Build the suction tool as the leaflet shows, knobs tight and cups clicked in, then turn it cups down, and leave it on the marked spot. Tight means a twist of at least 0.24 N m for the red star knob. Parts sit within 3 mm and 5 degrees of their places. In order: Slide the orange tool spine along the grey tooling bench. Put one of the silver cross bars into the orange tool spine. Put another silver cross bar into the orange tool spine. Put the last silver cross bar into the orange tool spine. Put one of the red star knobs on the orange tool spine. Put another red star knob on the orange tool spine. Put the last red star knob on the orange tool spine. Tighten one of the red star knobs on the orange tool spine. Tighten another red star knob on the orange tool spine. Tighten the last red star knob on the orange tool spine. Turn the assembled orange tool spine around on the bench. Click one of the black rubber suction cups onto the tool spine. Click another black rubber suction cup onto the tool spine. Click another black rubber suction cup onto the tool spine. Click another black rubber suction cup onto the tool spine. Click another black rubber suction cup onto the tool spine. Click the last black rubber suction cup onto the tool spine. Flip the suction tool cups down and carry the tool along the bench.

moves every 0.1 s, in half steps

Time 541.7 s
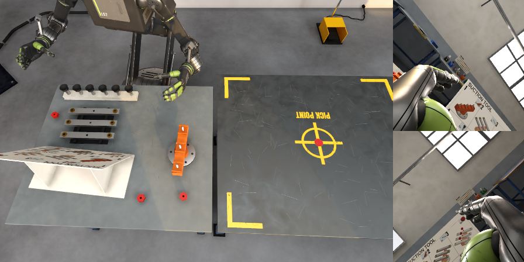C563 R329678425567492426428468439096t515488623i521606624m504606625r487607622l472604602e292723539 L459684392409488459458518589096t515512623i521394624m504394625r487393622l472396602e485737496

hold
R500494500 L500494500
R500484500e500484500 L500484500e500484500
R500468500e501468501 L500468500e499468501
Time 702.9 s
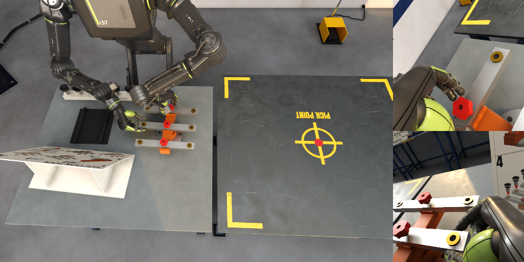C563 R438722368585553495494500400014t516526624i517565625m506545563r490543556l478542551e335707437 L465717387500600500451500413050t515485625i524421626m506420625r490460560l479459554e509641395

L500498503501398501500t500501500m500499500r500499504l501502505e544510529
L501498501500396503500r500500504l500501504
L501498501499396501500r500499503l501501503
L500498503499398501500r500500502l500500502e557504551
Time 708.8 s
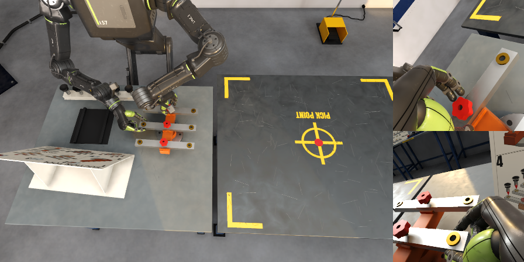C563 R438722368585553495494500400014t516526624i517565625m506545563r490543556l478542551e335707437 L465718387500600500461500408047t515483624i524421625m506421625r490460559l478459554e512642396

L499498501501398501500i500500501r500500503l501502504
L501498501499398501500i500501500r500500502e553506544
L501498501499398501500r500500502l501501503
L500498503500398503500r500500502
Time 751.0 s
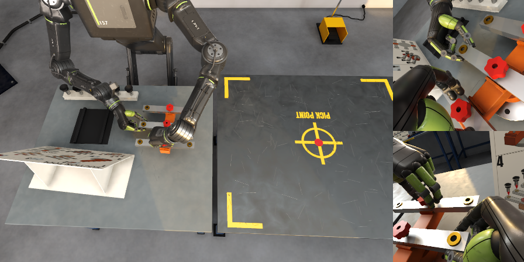C563 R438722368585553495495500400014t516526624i515564625m506545562r490543556l478542551e335707437 L461718345501600500596499471049t515486624i524422625m507421625r490460562l478460556e512654398

L499496501499396501500r500500502e582488562
L500496500500396503500r500500502l501500502
L499496501500408503500r500500502e548466539
L497496503499426501500r500500502
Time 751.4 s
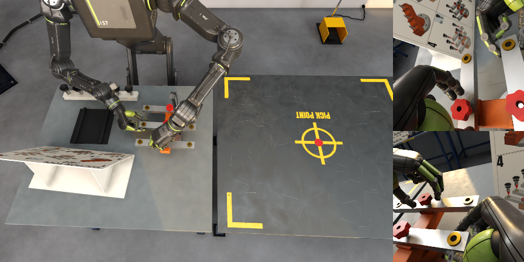C563 R438722368585553495495500400014t516526624i515565625m506545562r490543556l478542551e335707437 L461718345501600501591499541049t515485624i524422625m507421625r490460565l479460558e526650409

L499496501499436501500l500500501
L499498501499440501500r500500501
L497498503500440500500e510514516
L496498504500438500500e507536516
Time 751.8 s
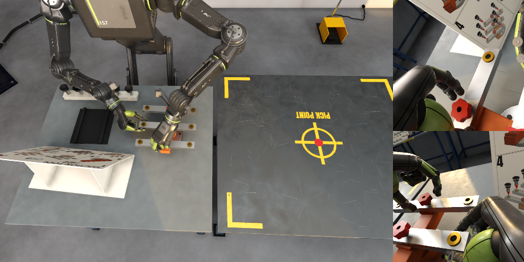C563 R438722368585553495495500400014t516526624i515564625m506545562r490543556l478542551e335707437 L461718346500600501564499577049t515485624i524422625m507421625r490460566l478461559e530648413

L499500501500434500500e499552513
L500498500500422500500t500494499i500502500m500503499e487560504
L500496500500408500500t500495500i500504500m500505500
L499498501499400501500t500495500i500505500
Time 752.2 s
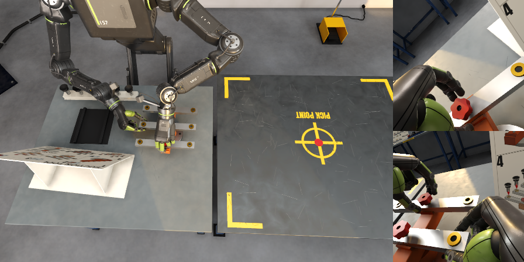C563 R438722368585553495495500400014t515526624i515565625m506545562r490543556l478542551e335707437 L461718345500600501507499600042t516481624i524424625m507425625r490460566l478461559e527659413

L496496501497402500500t500496500i500504500m500504500
L496498501499430499500i500504500m500505500
L499498501501462499500t499497500i500504500
L500498503t499497500i500504500m500504500
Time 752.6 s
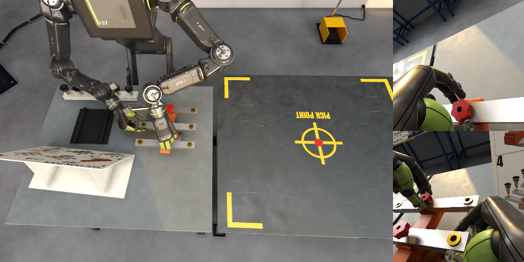C563 R438722368585553495495500400014t515526624i515564625m506545562r490543556l478542551e335707437 L461718345499600500464500593033t515477624i524430625m507430625r490460566l478461559e519664408

L497498503501508499500t500497500i500504500m500504500
Rt503533487 L499500501500546497500t500496500i500504500m500504500e528480517
L499498501500582497500t500496500i500504500m500499500
L500496503500600500500t500497500i500501500m500501500
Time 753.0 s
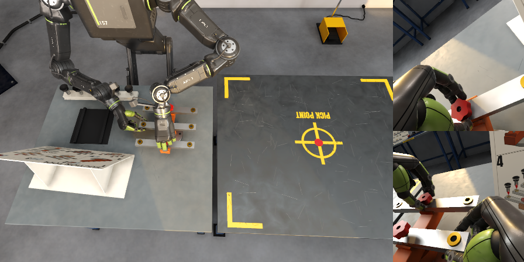C563 R438722368585553495495500400014t515526624i515564625m506545562r490543556l478542551e335707437 L461718345501600501505499600028t515475624i524432626m507432625r490460566l478461559e524661411

L499498501500604500500t500490498i499504499m500504499r500500498l501500499e541448527
L499496501499590501500t501484496i499508498m499510497r500500497l501500497e525436508
L499496501499574501500t501482494i499509497e510444496
L499496501499566501500t501481494i499511497m500511496r500500497
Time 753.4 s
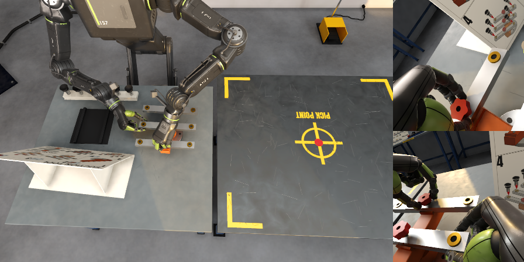C563 R438722368585553495494500400014t515526624i515564625m506545562r490543556l478542551e335707437 L461719346501600500563499577025t516473624i524433625m506433625r490460563l479460556e530650414

L500494500500562500500r500500497l500500498
L499494499500562500500t500482495l500500498
L497496500500564500500r500500497l500499498e484506485
L499496501500568500500
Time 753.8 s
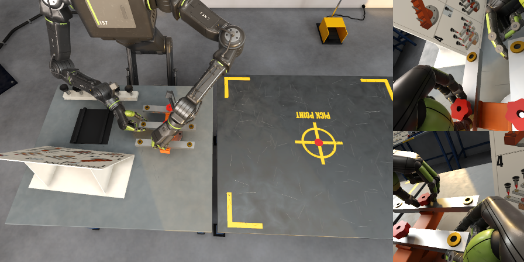C563 R438722368585553495494500400014t515526624i515564625m506545562r490543556l478542551e335707437 L461718345500600500592499540025t516473624i524433625m507433625r490460560l479460554e528649411

L497496503500580500500r500499497l500499498
L497496503499592501500
L497496503500600500500e430512442
L496496504499604499500r500499498l500499498
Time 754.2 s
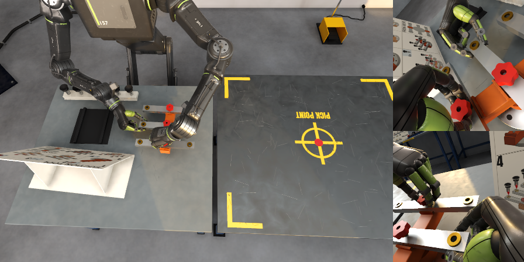C563 R438722368585553495494500400014t515526624i515564625m506545562r490543556l478542551e335707437 L461718345500600500596500472025t515473624i524434625m507434625r490459557l478459552e517653402

L496496504499604499500
L496498504499604499500
L496498504500604497500t501480494r499498499e392490452
L496496504500596497500t500486496i499506498m500506498r500499500
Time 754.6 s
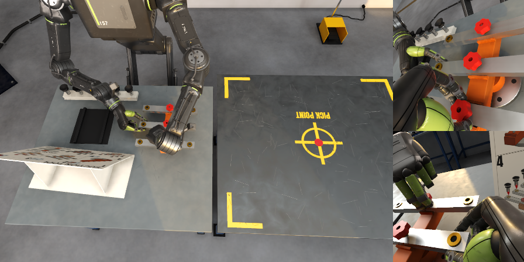C563 R438722368585553495494500400014t515526624i515564625m506545562r490543556l478542551e335707437 L461718345499600500549500413025t515474624i524434625m507434625r490457556l478458551e496653390

L496496504500562497500t500495499i500501500m500502500
L497496506500526497500t500501500i500498500m500498500r500501500
L499498504499506499500t499502500i500496500m500496500r500501500
L500498503499486499500t499504500i500494500m500493500r500501501l500500501
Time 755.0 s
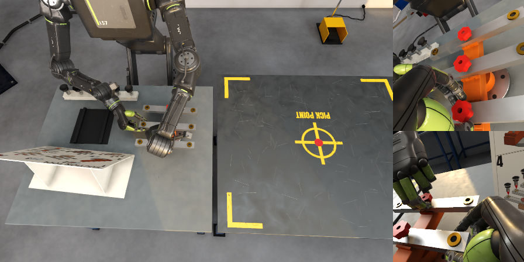C563 R438722368585553495494500400014t515526624i515564625m506545562r490543556l478542551e335707437 L461718345499600500533501406031t516478625i524432625m507432625r490458556l478458551e489653388

L500498503500448497500t499510499i500489500m500489500r500501502l500501501
L501498501500414500500r500501506l501502505e576504525
L503498500500398500500t500505500r500501505l501503505
L503498500500396500500l501501505
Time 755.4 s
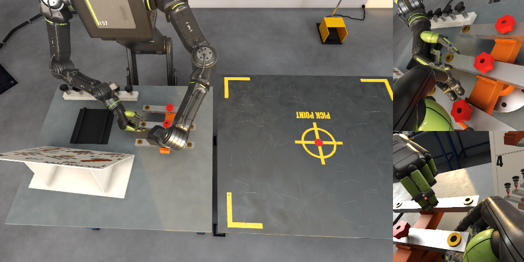C563 R438722368585553495494500400014t515526624i515564625m506545562r490543556l478542551e335707437 L461718345500600500582500443050t515486624i524422625m507422625r490460562l479461556e503653393

L501498501499396501500r500500502l500500504e595500558
L501498501499396501500t500499500r500500502
L501496501499394501500r500500502
L499496501499400501500r500500502l500500501e560468548
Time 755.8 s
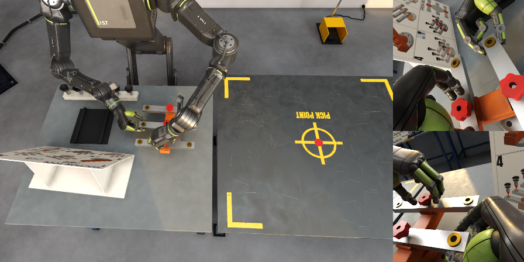C563 R438722368585553495494500400014t515526624i515564625m506545562r490543556l478542551e335707437 L461718345501600500598499517049t515486624i524422625m507422625r490460564l478461559e522652406

L499496501499416501500r500500502
L499498501499432501500
L497498503499440501500
L497498503499442501500
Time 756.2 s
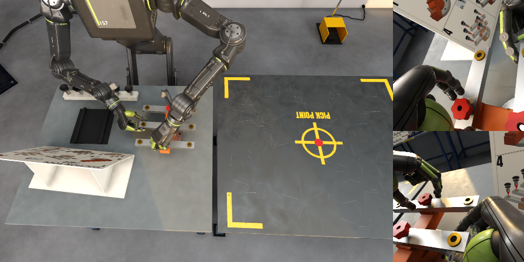C563 R438722368585553495494500400014t515526624i515564625m506545562r490543556l478542551e335707437 L461718345501600500577499564049t515485624i524422625m507422625r490460565l478461559e528645411

L497498503499442501500e507510510
L497498503500442500500e506538514
L497498503500436500500t500499500e500552511
L500498500500422500500t500493500i499503500m500503500e489558503
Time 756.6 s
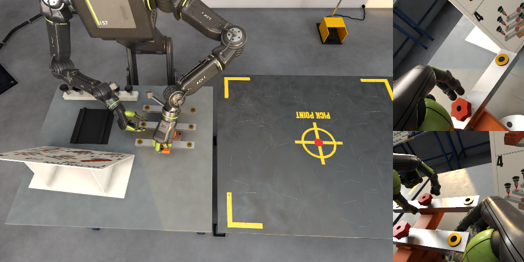C563 R438722368585553495494500400014t515526624i515564625m506545562r490543556l478542551e335707437 L461718346500600500540499592048t515485624i524422625m507422625r490460565l478461559e530651414

L500500500500408500500t500495500i500505500m500504500
L497498500499400501500t500495500m500504500
L496496501499404501500t500496500i500504500m500504500
L497496503499434499500i500504500m500504500
